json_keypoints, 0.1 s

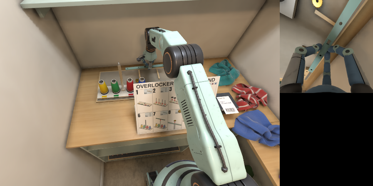R 713 54 94, 14 1 -99, 99 -2 14, 13, tips 0 -21 147, 9 7 144, -7 7 144. Base. Camera 41 201 707, 58 -7 -81, -12 -99 0
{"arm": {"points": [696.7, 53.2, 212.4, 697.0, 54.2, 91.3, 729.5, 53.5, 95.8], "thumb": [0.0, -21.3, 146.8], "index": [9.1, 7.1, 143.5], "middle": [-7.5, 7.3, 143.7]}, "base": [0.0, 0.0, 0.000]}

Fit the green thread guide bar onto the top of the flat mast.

{"arm": {"points": [678.1, 79.8, 246.3, 685.5, 80.5, 126.1, 705.3, 80.1, 129.0], "thumb": [0.0, -5.7, 140.3], "index": [7.0, -1.7, 140.6], "middle": [-6.5, -3.7, 140.7]}, "base": [-0.1, 0.1, 0.000]}
